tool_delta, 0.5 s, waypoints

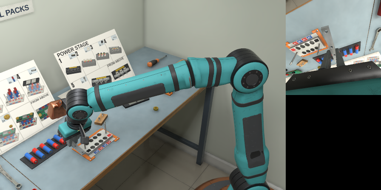R -272 749 819, -28 93 22, -72 -5 -69, 15. Camera 850, 0 55 84, 100 1 0

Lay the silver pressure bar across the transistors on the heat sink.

R461344454486513537493
